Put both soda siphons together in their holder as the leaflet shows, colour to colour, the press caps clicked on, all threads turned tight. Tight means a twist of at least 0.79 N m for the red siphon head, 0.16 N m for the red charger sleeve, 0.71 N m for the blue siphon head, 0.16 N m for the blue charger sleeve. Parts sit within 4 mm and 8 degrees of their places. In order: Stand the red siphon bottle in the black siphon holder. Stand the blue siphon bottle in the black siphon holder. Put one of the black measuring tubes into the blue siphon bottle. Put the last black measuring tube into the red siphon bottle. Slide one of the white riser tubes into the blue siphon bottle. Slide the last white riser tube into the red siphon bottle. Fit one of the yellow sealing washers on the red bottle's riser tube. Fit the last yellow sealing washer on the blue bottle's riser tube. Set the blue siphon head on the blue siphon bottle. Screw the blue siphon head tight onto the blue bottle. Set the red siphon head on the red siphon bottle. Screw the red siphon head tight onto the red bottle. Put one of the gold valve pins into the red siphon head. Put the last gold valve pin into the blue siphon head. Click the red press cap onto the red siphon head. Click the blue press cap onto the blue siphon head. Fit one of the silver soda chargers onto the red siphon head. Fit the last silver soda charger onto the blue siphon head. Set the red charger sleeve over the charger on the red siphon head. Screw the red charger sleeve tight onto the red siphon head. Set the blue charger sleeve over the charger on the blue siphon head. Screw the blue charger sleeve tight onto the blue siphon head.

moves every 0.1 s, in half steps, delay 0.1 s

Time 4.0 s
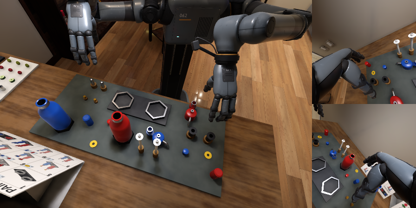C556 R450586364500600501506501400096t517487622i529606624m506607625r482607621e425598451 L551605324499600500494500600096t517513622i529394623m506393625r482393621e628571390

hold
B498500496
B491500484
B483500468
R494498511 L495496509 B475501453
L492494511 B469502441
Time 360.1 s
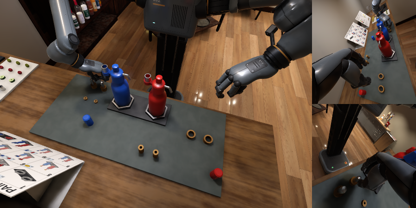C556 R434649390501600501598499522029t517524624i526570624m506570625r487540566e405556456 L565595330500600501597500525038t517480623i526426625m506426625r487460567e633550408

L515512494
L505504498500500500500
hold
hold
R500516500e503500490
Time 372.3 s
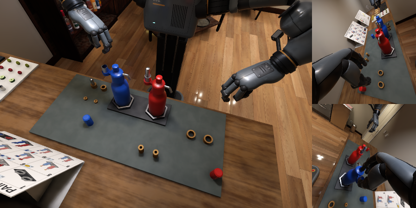C556 R449596381501600500587499450030t517524624i526570624m506570625r487540566e406546477 L569597329500600501597499525038t517480623i526426625m506426625r487460567e633551409

R452572521502460501500
R451580523502476501500
R448586524502490501500
R448586524
R448584524
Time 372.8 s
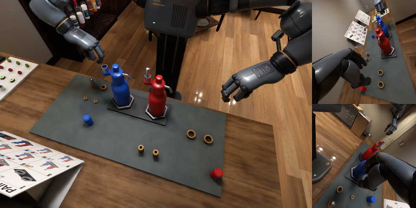C556 R437616387501600501595499469030t517524624i526570624m506570625r487540566e405549476 L568597328500600501597499525038t517480623i526426625m506426625r487460567e633551409

R451582523
R457576520
R461568517e498506495
R466560516
R473554512
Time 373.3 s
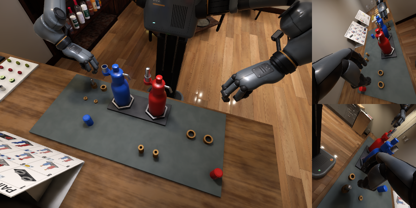C556 R425636393501600501595499469030t517524624i526570624m506570625r487540566e403553477 L568597329500600501597499525038t517480623i526426625m506426625r487460567e633551409

R481548510
R485540506
R491532504
R496526503
R499514502
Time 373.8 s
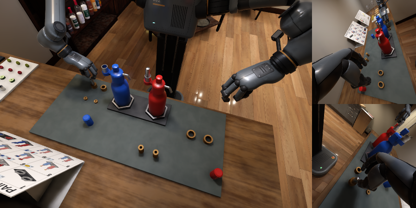C556 R420648395501600501595499469030t517524624i526570624m506570625r487540566e402555474 L568597328500600501597499525038t517480623i526426625m506426625r487460567e633551409

hold
hold
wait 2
R498516499
R498534499501498503500
R499536497
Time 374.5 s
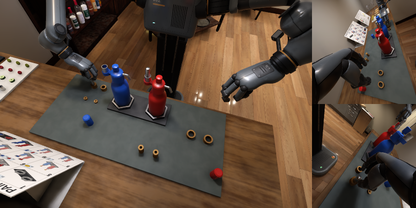C556 R420651395501600501595499469030t517524624i526570624m506570625r487540566e402556471 L569597329500600501597499525038t517480623i526426625m506426625r487460567e633551409

R501530498
R502522501e497512494
R501516503e496514500
R499508502
hold
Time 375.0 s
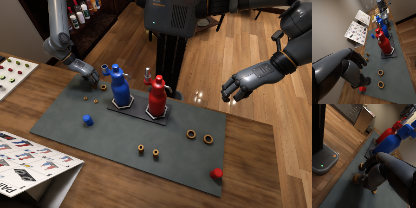C556 R420658395500600501595500470030t517524624i526570624m506570625r487540566e401559469 L568597328500600501597499525038t517480623i526426625m506426625r487460567e633551409

hold
Rt500504500i500498500m500497500
Rt500506500i500496500m500495500
Rm500495500
Rt500505500i500496500m500495500
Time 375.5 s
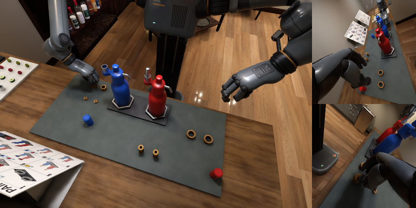C556 R420658395500600501595500470023t517528624i525568624m506566625r487540566e401559469 L568597328500600501597499525038t517480623i526426625m506426625r487460567e633551409

Rt500505500i500496500m500495500
Rt500505500i500496500m500495500
Rt500505500i500496500m500495500
Rt500500499i500496500m500499500
Rt500500499i500498500
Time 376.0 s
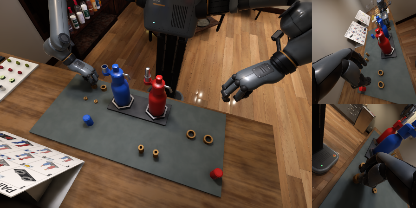C556 R420658395500600501595500470012t517533624i525562625m506560625r487540566e401559469 L568597329500600501597499525038t517480623i526426625m506426625r487460567e633551409

Rt501507498m500497498
Rt501512497i500498499m500495498r500500497
Ri500497499
Rm500495498r500500497
Ri500495498r500500497
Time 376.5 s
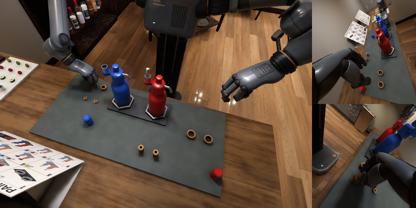C556 R420658395500600501595500470010t517535623i525563625m506560625r487540564e401559469 L568597329500600501597499525038t517480623i526426625m506426625r487460567e633551409

Rr500500497
Rr500500497
hold
Rr500501497
R500490500
R500478500
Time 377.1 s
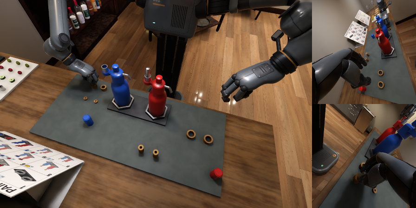C556 R420658395500600501595500470010t517535623i525562624m506560624r487541559e401559469 L568597328500600501597499525038t517480623i526426625m506426625r487460567e633551409

R500466500r500501498
R502460501
R501456503
R501454498
R507456495
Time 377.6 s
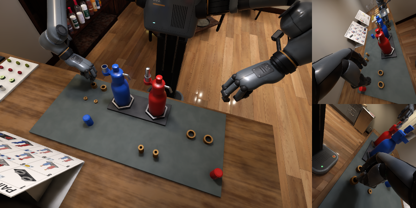C556 R420649395500600501595500470010t517535623i525562624m506560624r487542556e402557474 L568597329500600501597499525038t517480623i526426625m506426625r487460567e633551409

R515454490
R519446485
R524438481
R529426480
R533416477e506480497
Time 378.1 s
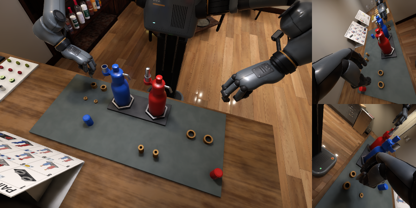C556 R425633391500600501595501470010t517535623i525562624m506560624r487542556e403555477 L568597328500600501597499525038t517480623i526426625m506426625r487460567e633551409

R534412475e508476490
R537410475
R537410475
R535410474
R534414475
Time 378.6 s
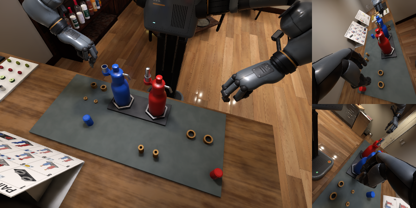C556 R434611385500600501595501470010t517535623i525562624m506560624r487542556e404550475 L568597329500600501597499525038t517480623i526426625m506426625r487460567e633550409

R533420477
R535430474e514474474
R538444473e516472470
R541466470
R541488470
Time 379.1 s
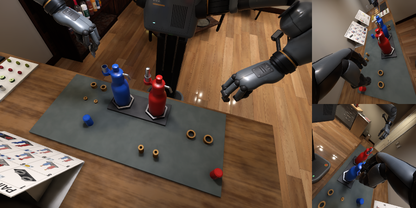C556 R443591377499600501595501470010t517535623i525562624m506560624r487542556e407544468 L568597329500600501597499525038t517480623i526426625m506426625r487460567e633551409

R535508474
R528518479
R520520484
R515516490
hold
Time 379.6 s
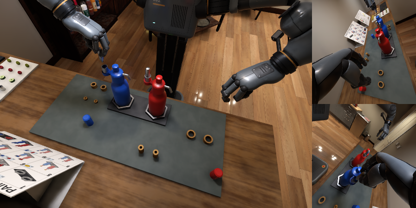C556 R452593370499600502595501470010t517535623i525562624m506560624r487542556e410542459 L568597328500600501597499525038t517480623i526426625m506426625r487460567e633551409

R502502501
hold
R500500500
hold
hold
hold
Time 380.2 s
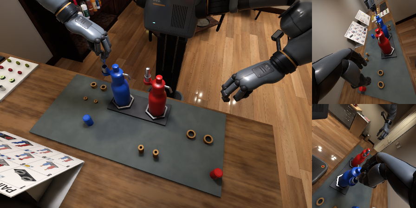C556 R453594370500600501595501470010t517535623i525562624m506560624r487542556e410542459 L568597329500600501597499525038t517480623i526426625m506426625r487460567e633551409

R500504500499500497500
R497508501
R497512501501500498500
R498512499
R500514500
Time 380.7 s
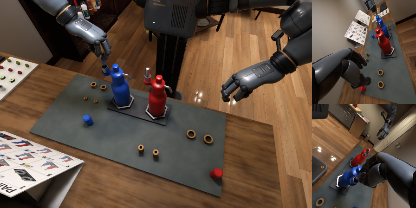C556 R452596370501600501595499470010t517535623i525562624m506560624r487542556e409543459 L568597329500600501597499525038t517480623i526426625m506426625r487460567e633551409

R500518500
R500520500
R500518500
R500516500e501498498
R500514500e503496499
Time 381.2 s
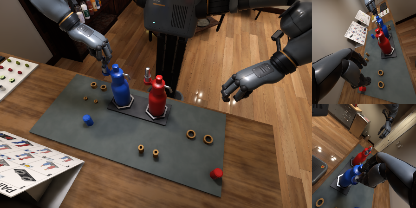C556 R452601370501600501595499470010t517535623i525562624m506560624r487542556e409544459 L568597328500600501597499525038t517480623i526426625m506426625r487460567e633551409

R502508501
R502502501
hold
hold
Rt500504499i500497499m500497499
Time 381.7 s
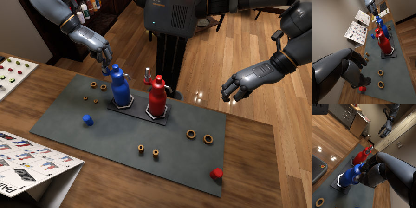C556 R452602370501600501595499470010t517535623i525562624m506560624r487542556e409543459 L568597329500600501597499525038t517480623i526426625m506426625r487460567e633551409

Rt500499500i500499500m500499500
Ri500501500m500501500
Rt500499500i500502500m500502500
Rt500499500i500503500m500503500
Rt500498500i500503500m500503500
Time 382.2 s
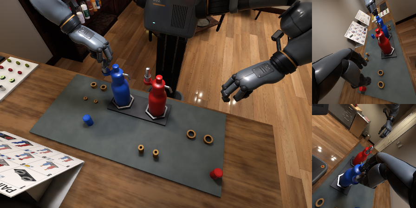C556 R452602370501600501595499470014t517532624i525564624m506562625r487542556e409543459 L568597328500600501597499525038t517480623i526426625m506426625r487460567e633551409

Rt500492500i501508500m500508500r500499504
Rt500492500i501506500r500499505
Ri500503500r500500506
Rr500499506
Rr500499505
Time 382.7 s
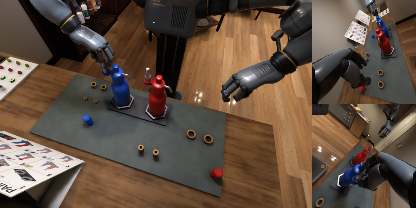C556 R452602370501600501595499470029t517524624i526571624m506570625r487541562e409543459 L568597329500600501597499525038t517480623i526426625m506426625r487460567e633551409

hold
R500494500
R500482500r500500501
R500468500
R501460503
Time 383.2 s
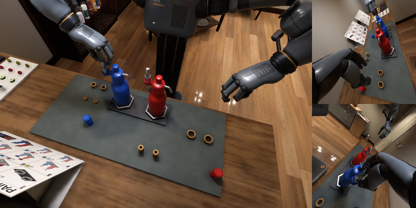C556 R452599370501600502595499470030t517524624i526570624m506570625r487540566e409543459 L568597328500600501597499525038t517480623i526426625m506426625r487460567e633551409

R501458503
R500464500
R500474500
hold
R498498499
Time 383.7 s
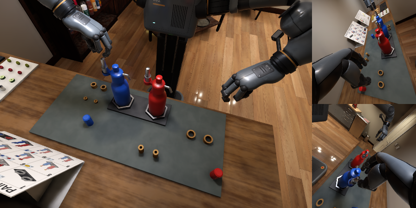C556 R453590370501600501595499470030t517524624i526570624m506570625r487540567e410542459 L568597329500600501597499525038t517480623i526426625m506426625r487460567e633551409

hold
hold
hold
R460502510500510500500 L500526475500476500500t500504500i500496500m500496500
R420506518500520500500e484512546 L499550447500450500500
R402506521500524500500e486512551 L497562439500440500500
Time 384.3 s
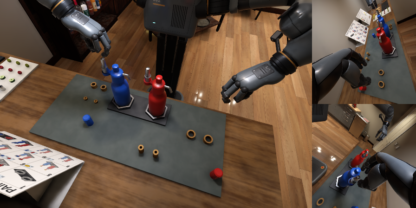C556 R450590371501600501595500467030t517524624i526570624m506570625r487540567e409542461 L569599326500600501595499532039t517481623i526426625m506425625r487460567e633551408

R400506520500524500500 L492560439498440499500
R402506521500524500500 L497562439498440499500e481496476
R407506520500524500500 L498560437497440501500
R407504520501524503500 L500560438497440501500
R409504521501524503500 L499562440497440501500
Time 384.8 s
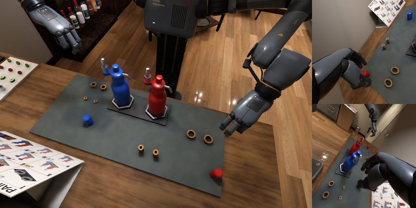C556 R423592376502600501585499447030t517524624i526570624m506570625r487540567e405547474 L568616309501600502563498578045t517484623i526423625m506422625r487460567e629551402

R413504518499522502500 L498562437497440501500
R420506518500520500500 L496562436497440501500
R429506513500518500500 L497562439498440499500
R436508513502516501500 L499560440498442499500
R446508511501512503500 L498556444497446501500e439524449
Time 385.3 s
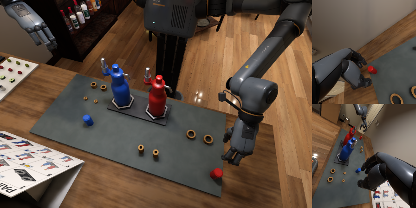C556 R400594381501600500572499431030t517524624i526570624m506570625r487540567e404551480 L568632293501600502512498599045t517484623i526423625m506422625r487460567e617554388

R453510511499508502500 L498552453497454501500e440524456
R464516508 L498544462498466499500
R476518507500500500500 L498538470498480499500
R487510502 L500532479498490499500
L501526489
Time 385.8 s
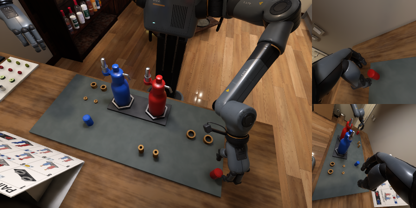C556 R388598384501600500568500426030t517524624i526570624m506570625r487540567e404552480 L568646280501600501475499597045t517484623i526423625m506422625r487460567e602562377

L501514494
hold
hold
hold
hold
